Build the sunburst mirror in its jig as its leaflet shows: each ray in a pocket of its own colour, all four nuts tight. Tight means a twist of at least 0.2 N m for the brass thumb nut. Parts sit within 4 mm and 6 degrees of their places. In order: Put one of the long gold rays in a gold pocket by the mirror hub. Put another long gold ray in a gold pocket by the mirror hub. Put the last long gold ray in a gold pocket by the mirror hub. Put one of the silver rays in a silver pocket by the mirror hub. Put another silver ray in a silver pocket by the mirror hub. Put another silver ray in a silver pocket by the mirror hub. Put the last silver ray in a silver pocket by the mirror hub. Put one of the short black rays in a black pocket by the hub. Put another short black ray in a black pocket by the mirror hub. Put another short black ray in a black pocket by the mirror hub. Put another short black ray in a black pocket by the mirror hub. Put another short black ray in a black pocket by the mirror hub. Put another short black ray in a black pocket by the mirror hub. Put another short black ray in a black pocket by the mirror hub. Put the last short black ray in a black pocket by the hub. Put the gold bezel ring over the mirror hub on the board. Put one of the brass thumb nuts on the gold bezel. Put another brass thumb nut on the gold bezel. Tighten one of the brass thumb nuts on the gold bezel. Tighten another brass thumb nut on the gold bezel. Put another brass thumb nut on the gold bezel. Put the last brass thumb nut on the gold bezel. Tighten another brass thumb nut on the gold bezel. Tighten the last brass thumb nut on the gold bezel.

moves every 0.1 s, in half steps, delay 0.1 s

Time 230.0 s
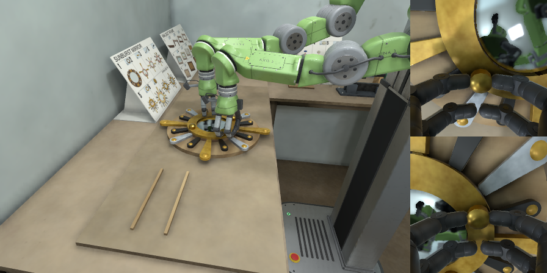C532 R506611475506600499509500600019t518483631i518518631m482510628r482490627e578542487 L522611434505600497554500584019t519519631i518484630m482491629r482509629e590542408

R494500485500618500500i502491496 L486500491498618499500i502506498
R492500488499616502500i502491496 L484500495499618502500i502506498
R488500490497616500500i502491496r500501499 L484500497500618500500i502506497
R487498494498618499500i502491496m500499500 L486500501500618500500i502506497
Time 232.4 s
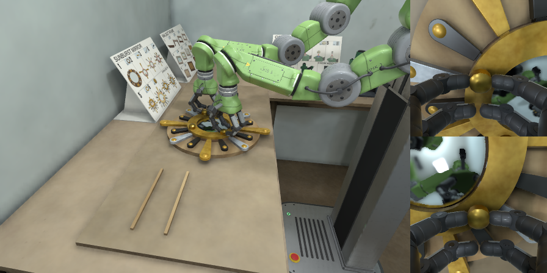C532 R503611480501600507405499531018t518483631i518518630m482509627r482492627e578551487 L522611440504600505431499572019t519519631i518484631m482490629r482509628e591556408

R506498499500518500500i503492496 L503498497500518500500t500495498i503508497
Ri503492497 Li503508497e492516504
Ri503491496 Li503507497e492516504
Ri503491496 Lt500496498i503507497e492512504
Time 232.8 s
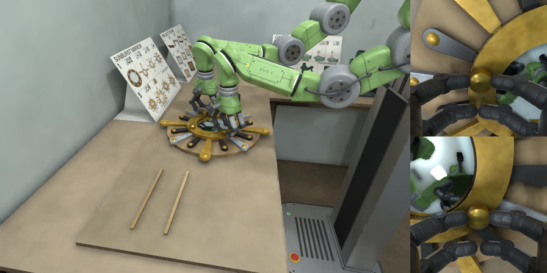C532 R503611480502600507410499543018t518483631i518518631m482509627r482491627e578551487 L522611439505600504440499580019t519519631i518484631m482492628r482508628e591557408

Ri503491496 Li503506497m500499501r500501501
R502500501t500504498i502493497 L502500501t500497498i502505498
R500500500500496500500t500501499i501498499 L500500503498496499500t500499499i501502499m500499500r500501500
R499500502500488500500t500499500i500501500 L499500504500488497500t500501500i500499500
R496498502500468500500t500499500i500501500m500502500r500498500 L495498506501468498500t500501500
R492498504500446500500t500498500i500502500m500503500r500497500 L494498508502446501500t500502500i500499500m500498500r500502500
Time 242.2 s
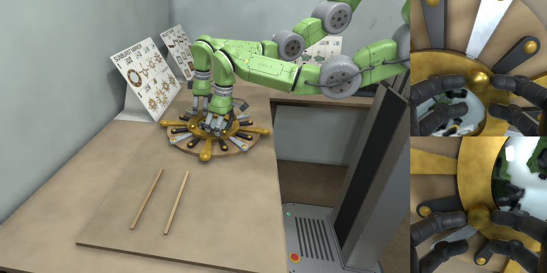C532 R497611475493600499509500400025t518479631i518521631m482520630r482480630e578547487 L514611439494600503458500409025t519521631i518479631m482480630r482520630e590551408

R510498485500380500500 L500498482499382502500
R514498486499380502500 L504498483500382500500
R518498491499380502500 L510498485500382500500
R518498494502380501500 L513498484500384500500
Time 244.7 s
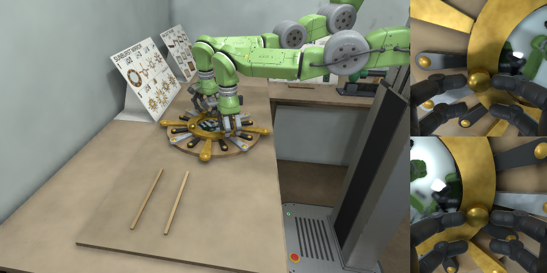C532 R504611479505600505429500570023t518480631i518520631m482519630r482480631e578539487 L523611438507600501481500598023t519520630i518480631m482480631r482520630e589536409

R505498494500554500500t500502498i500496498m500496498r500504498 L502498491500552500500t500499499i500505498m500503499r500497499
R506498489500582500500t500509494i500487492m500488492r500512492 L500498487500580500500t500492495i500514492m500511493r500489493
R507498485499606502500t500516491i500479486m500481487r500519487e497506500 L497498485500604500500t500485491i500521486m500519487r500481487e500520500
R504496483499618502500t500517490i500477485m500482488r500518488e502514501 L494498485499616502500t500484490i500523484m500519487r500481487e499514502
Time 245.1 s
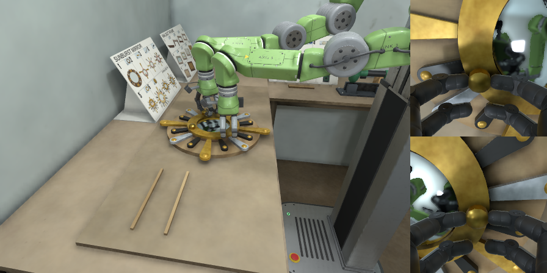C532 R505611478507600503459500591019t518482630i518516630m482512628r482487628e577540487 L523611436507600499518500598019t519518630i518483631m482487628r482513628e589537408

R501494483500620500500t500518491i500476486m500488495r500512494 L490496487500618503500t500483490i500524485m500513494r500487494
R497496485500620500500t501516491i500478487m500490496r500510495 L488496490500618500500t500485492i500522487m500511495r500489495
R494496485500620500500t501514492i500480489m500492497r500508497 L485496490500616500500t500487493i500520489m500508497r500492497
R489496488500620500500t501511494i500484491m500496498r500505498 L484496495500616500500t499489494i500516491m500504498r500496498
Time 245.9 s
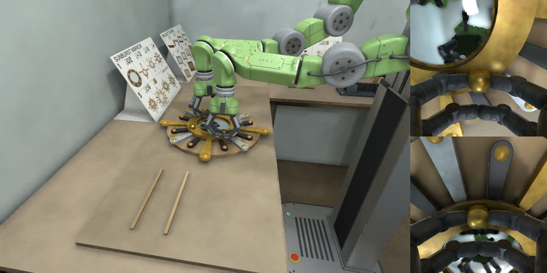C532 R502611471502600493597500526018t519483631i518517631m482506627r482493627e578546487 L517611432498600493595500470018t518517631i518483631m482493627r482507627e590543408

R484498507500620500500t500503498i500495497m500505502r500496502 L489498514500618500500i500505498m500496502r500504502
R484498510500620500500i500495498r500496502 L492498516502618501500t500497498i500504498m500496501r500504501
R487498513500620500500i500495498 L495498516502618501500m500497501r500503501
R492498516500620500500t500504498i500492497m500499500r500501500 L499498517500618500500m500499500r500501500
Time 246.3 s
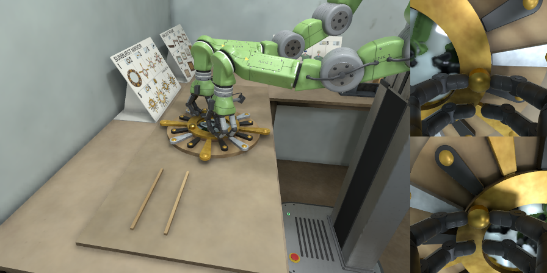C532 R498611472496600494582500443019t518483631i518518631m482512629r482488629e577547487 L514611435494600497541500409019t518518631i518483631m482489629r482511629e590546408

R493498518500620500500t500506497i500490495m500496498r500504498 L503498518500618500500t500495498i500508497m500503499r500497499
R498498519500620500500t500507497i500488494m500495497r500505497 L506498518500618500500t500493496i500511494m500506497r500494497
R502498520502620501500t500506497 L510498516500618500500t500492496i500513494m500507497r500493497
R505496519502620501500i500489495m500499499r500501499 L514498514500616500500i500512494m500504498r500496498
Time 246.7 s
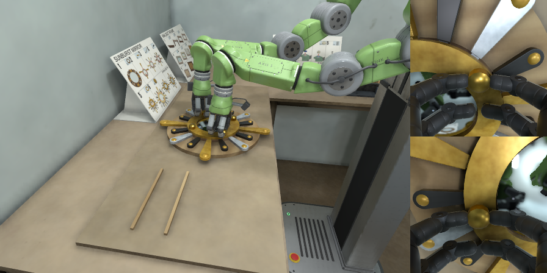C532 R496611475493600499510500400018t519483631i518518631m482509628r482491628e577548487 L514611439494600503458500409018t518517631i518483631m482490628r482510628e590549408

R509496518500620500500t500505498i500490496m500501501r500499501 L517498511500616500500t500494497i500511495m500501500r500499500
R513498516499620502500t500504498i500491496m500502501e494496501 L516498508500618500500i500509496m500498501r500502501e496524502
R516498513500618500500i500492496m500502501r500498501 L519498505500618500500t500496498i500507497m500497502r500503502
R518498510500618500500t500503498i500493497m500503502r500497502 L520498501500618500500t500497498i500506497m500496501r500504501
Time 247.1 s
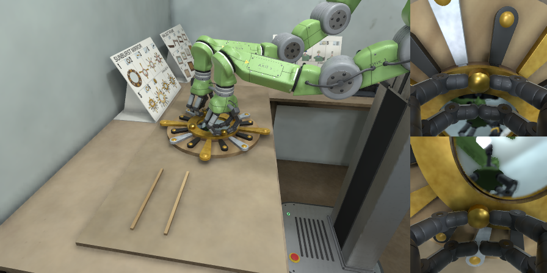C532 R498611479495600505430500429018t519483631i518518631m482508627r482491627e578549487 L517611441498600507404500472018t518517631i518483631m482493627r482508627e590552408

R518498507500618500500i500494497 L518498497500614500500i500505498m500496502r500504502
R517498504500606500500m500502501r500498501 L517498495500604500500t500497498m500496501r500504501
R516498500499588502500t500504498i500493497 L513498493500588500500m500499500r500501500
R513498500499562502500t500505498i500492496m500499499r500501499 L509498495500562500500t500495498i500508497m500502499r500498499
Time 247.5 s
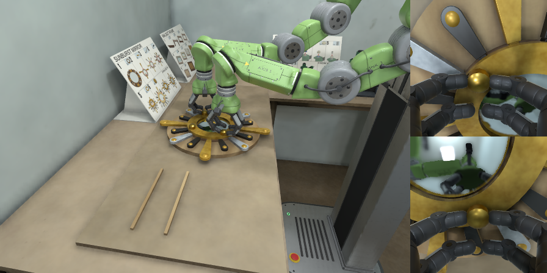C532 R501611481500600507400500503019t519482631i518517631m482511629r482489629e578550487 L520611441503600506413500550019t518517631i518482631m482488629r482512629e590555408

R507498501498538499500t500506497i501491495m500497498r500503498 L505498497500538500500t500494497i500510495m500505498r500495498
R504498501498518499500t500507497i501489495m500496498r500504498 L504498498500518500500t500492496i500512494m500506497r500494497
R503496500500506500500 Lt500493496m500504498r500496498
Ri501490495 Lt500494497i500510496m500501500r500499500
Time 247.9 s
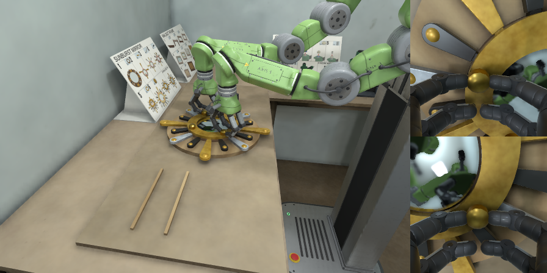C532 R503611480502600506406500535018t519483631i518517631m482509627r482491628e578550488 L522611440505600505434500575018t518517631i518483631m482492627r482508627e590555408

Rt500506497i501491495 Lt500495497i500509496m500499501r500501501
Ri501492496m500501501r500499501 Li500508496m500498501r500502501
Rt500505497i501493496m500502501r500498501 Lt500496497i500507497m500497501r500503501
R502498501500498500500t500502499i500496499m500501501r500499501 L502498501499498502500t500498499i500503499m500499501r500501501
R502498501500494500500t500500501i500499500m500499499r500501499 L502498501499494502500t500499500i500501500m500501499r500499499
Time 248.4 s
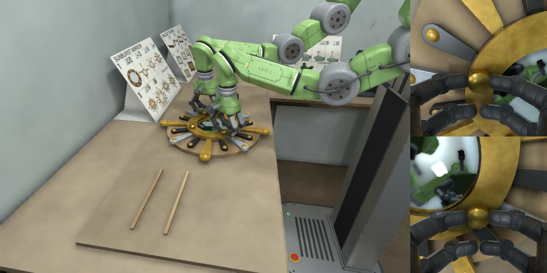C532 R503611480502600507406500535018t519482631i518517631m482509628r482491628e578550487 L522611440505600505434500575018t518517631i518483631m482491628r482510628e590555408

R499496502499480502500t500499500i500501500m500500499r500500499 L500498503500480500500t500501500i500499500m500501499r500499499
R496496502499458502500t500499499i500502499m500501499r500499499 L496496505500460500500t500501500i500499500m500499500r500501500
R493498502500432500500t500498499i500502499m500503500r500497500 L492496506500432500500t500502499i500498499m500498500r500502500
R487498500500404500500t500498499i500502499m500503500r500497500 L489498507500406500500t500503499i500498499m500497500r500503500
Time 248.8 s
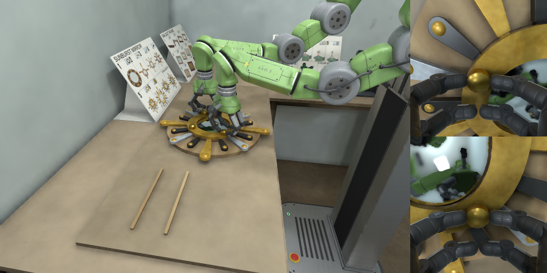C532 R502611480501600507401500514023t519480632i518519631m482509627r482491627e578550488 L521611441504600505420500559022t518519631i518480632m482491627r482509627e590555408

R487498497500386500500t500496500i500503500m500504501r500496501 L486498504500390500500t500503500i500496499m500492502r500508502
R487498494500380500500t500498500m500504501r500496501 L485498503500384500500t500501500i500497499m500491502r500508502
R488498490502380501500t500501500i500501500m500506502r500494502 L486498499500382500500i500500499m500493502r500507502
R490498487500380500500i500499500m500506502r500494502 L487500494499382502500t500499500i500503500m500496502
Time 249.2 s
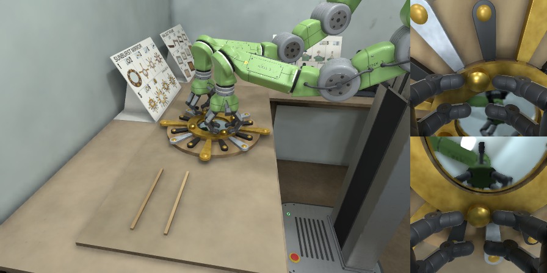C532 R498611480496600505422500437028t519477631i518522631m482513628r482486628e578549488 L517611441499600507401500484028t518521631i518477631m482483629r482517629e590553409

R494498485500380500500m500505502r500495502 L486500491499382502500
R495498483499380502500 L489498488502382501500r500501501
R501500483499380502500m500502501 L491498485502382501500m500499500r500501501e497494500
R504498483500380500500 L495498483500384500500e497498500
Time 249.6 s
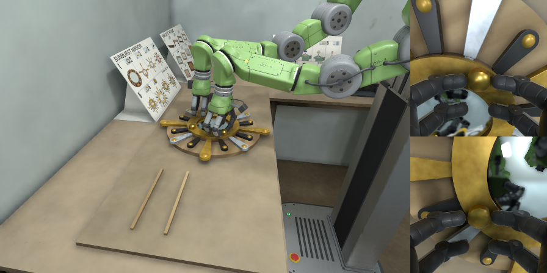C532 R496611476493600500498500400026t519479631i518521631m482519630r482481630e578548487 L514611439494600504447500415025t518521631i518480631m482480631r482519630e590551408

R510498482502380501500e498496499 L498498483500382500500e497492500
R513498484502380501500e500504500 L501498483500382500500
R516500490500380500500 L507500482500382500500
R518496491500380500500 L510498485499382502500
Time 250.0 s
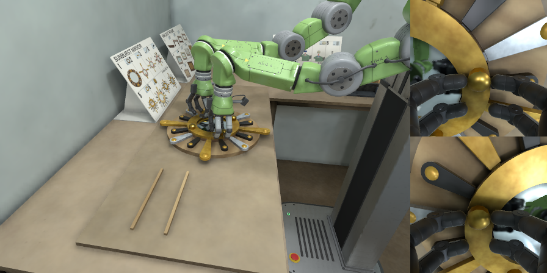C532 R498611472495600495575501434026t519479631i518521631m482520630r482480630e578547487 L513611435493600498530500404025t518521631i518480631m482480630r482520631e590549408

R519498495500380500500 L514500486500384500500
R520498498500380500500 L516498490500384500500
R520498501500380500500 L519498492500382500500
R521498506500380500500 L519498495500382500500
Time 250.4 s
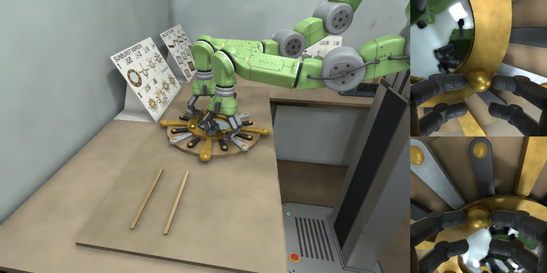C532 R502611471501600493599500515026t519479631i518521631m482520630r482480630e578546487 L516611432497600494591500459025t518521631i518480631m482480630r482520631e590546408

R518498510500380500500 L518498500500382500500
R516500513500380500500 L520500504500382500500
R513498516500380500500e496494499 L519498508500382500500e497488500
R509498518500380500500 L518498510500382500500
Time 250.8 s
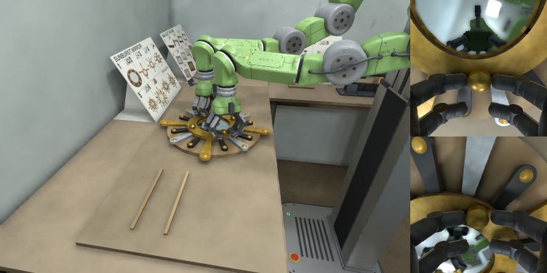C532 R505611473506600496553500585026t519479631i518521631m482520630r482480630e578544487 L520611433503600494591500542025t518521631i518480631m482480630r482520631e590541408

R505498519500378500500 L513498513500382500500
R500498518500380500500 L511498514500384500500
R499500517502388501500 L509498515500390500500
R496500515502402501500t500501500 L506500515500402500500
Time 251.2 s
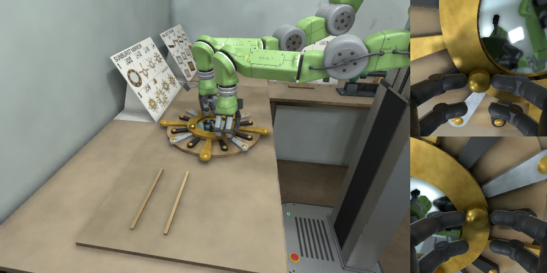C532 R505611477506600502469500595026t519479631i518521631m482520630r482480630e578543488 L522611435507600498529500596025t518521631i518480631m482480630r482520631e590538408

R497498510500426500500t500501499 L503500513500426500500
R498498506500454500500 L501498508500454500500
R500498503500476500500 L502500504500476500500
hold
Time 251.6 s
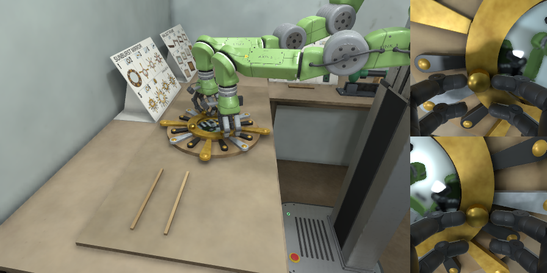C532 R504611479505600505429500571025t519479631i518521631m482520630r482480630e578541488 L523611438507600501482500598025t518521631i518480631m482480630r482520631e589536409

hold
hold
R503500500500504500500i500495500m500496501r500504501 L503498500500506500500t500494500i500505500m500505500r500495500
R503500500500512500500 L503498497500512500500
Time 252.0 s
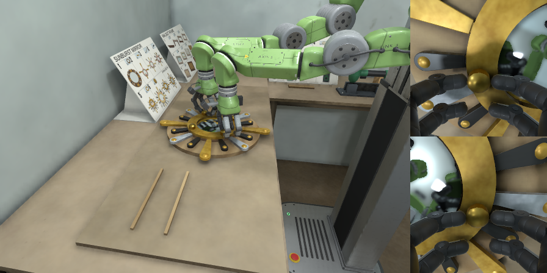C532 R504611479505600505428500569025t519479631i518521631m482520630r482481630e578541488 L523611438507600501480500598024t518520631i518480631m482480630r482520631e589536409

R505498497500532500500i500495500m500495500r500505500e496488499 L502498494500530500500t500498500i500501500m500505500r500495500e497504500
R508498494500554500500t500504498i500495497m500496497r500504497 L502498491500554500500t500498498i500506497m500504498r500496498
R507498488500582500500t500511495i500487492m500488492r500512492 L500498487500582500500t500491494i500515491m500512493r500488493
R508498484500606500500t500516492i500479486m500481487r500519487e496506499 L497498485502604501500t500485490i500523485m500519487r500481487e501522498
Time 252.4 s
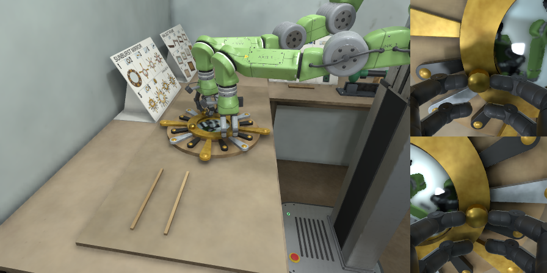C532 R505611478506600503451500587020t519481630i518517631m482514629r482487629e578540487 L523611436507600499510500600019t518518631i518482631m482486629r482513629e589536409

R504496483499618502500t500516491i500478485m500483489r500517489e500512500 L494496485502614501500t500485490i500524484r500483488e501514498
R501496483499620502500t500517491i500475485m500487494r500512494 L491496485499616502500t500484491i500523486m500511495r500489494
R495496483500620500500t499516492i500477486m500489495r500511495 L489496488499618502500t500486493i500521489m500508497r500492497
R491496485500620500500t499515493i500479488m500490496r500509496 L486496491500618500500t500488494i500518491m500506499r500494498
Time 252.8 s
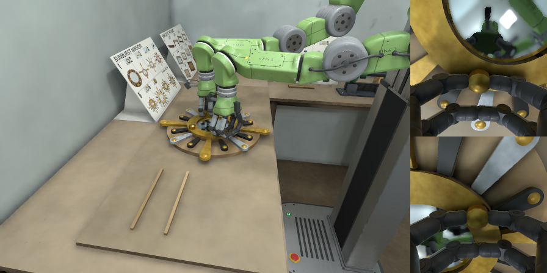C532 R506611474506600497532500595018t519482630i518516630m482506625r482494625e578543487 L521611433504600494579500561017t518517631i518483631m482494625r482506625e590539408

R489496488500622500500t499513493i500482490m500493496r500506497 L484496495500618500500t500491495i500515493m500502500r500497499
R488498490500622500500t500509495i500486493m500497499r500503499 L484496497500618500500t500493496i500511495m500499501r500500501
R484498495502620501500t501507496i500489495m500501500r500500501 L483496502500618500500t501495497i500509496m500497502r500502501
R483496499502620501500t501505497i500492496m500503501r500497502 L485498506502616501500t501496498i500507497m500496502r500504502
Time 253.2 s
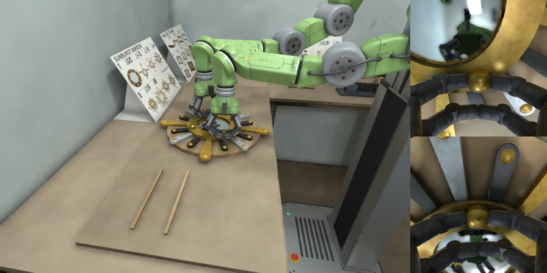C532 R503611471503600493593500536018t518483631i518517631m482506627r482494626e578545487 L517611432499600493598500480018t518517631i518483631m482493627r482506627e590543408

R482496503499620502500t500504498i500493497m500504502r500496502 L487498510502616501500i500506498m500496502r500504502
R484498507499620502500t500503498i500494497m500504502r500496502 L488498511500618500500t500496498i500505498m500496501r500504501
R486498511500620500500i500495498m500504502r500496502 L491498514499618502500t500497498i500504498m500497501r500503501
R487498513500622500500e494498501 L495498516500618500500m500497501r500503501e497528500
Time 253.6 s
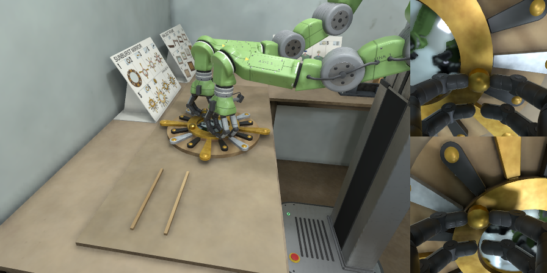C532 R499611472496600494588500452019t519482631i518517631m482510629r482490629e578547487 L514611434494600496550500413019t519518631i518482632m482488629r482511629e590546408

R490498515500622500500i500494497m500501500r500499500 L499498517500618500500t500496498i500506497m500499500r500501500
R493498518500620500500t500504498i500491496m500498499r500502499 L502498520500616500500t499494498i500509496m500503499r500497499
R496498520500620500500t500505497i500490495m500496498r500504498 L506498518500616500500t499493496i500512494m500506497r500494497
R499498520500620500500t500506497i500488494m500495497r500505497 L510498516500618500500t500492496i500513494m500507497r500493497
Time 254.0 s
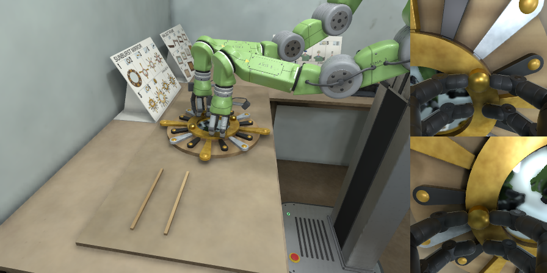C532 R497611475493600498519500402019t519483631i518518631m482511629r482489629e578548487 L514611438493600502468500405018t518517631i518482631m482489629r482511629e590550408

R505498519500620500500m500496498 L513498516500618500500t500493496i500512494m500504498r500496498
R508496519500620500500i500489495m500498499r500501499 L516498513500618500500t500494497i500511495m500501500r500499500
R512496517500620500500i500490496m500500501r500500501 L516496508500618500500t500495497i500509496m500498501r500502501
R516496515500620500500t500505498i500491496m500501501r500499501 L519498505500618500500t500496498i500507497m500496502r500504502
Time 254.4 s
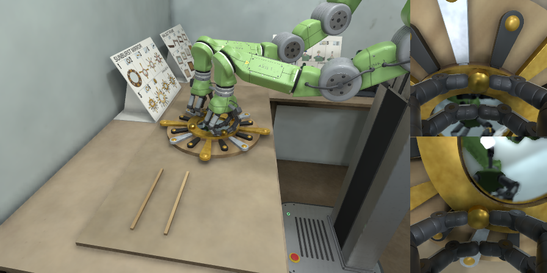C532 R497612479494600504437500422018t519483631i518517631m482507627r482493627e578549488 L516611441497600506408500462018t518517631i518483631m482493627r482507627e590552408

R518496510500620500500t500504498m500502501r500498501 L520498501498616499500t500497498i500506497m500496502r500504502
R519498508500618500500i500493497m500503501r500497501 L520498498498616499500m500496502r500504502
R517498504500606500500t499503498i500494497m500503501r500497501 L517498495500604500500t500497498i500505498
R516498503500588500500i500495498m500503502r500497502 L514498496500588500500
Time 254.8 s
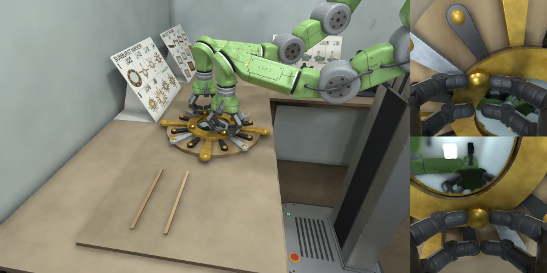C532 R501612480499600507400499496018t519483631i518517631m482510628r482490628e578550488 L520611441503600506410500543019t518517631i518482632m482488629r482511629e590554408

R512496502500562500500i500494497m500501500r500499500 L509498495500562500500t500496498i500507497m500501499r500499499
R507498501498540499500t500505497i500492496m500498499r500502499 L507498498500538500500t500495497i500509496m500503498r500497498
R504498501t501506497i500490496m500497498r500503498 L504498498500518500500t500494497i500510495
R504496501500506500500t501507496i500490495m500496498r500504498 Lt500493497i500510495m500503498r500497498
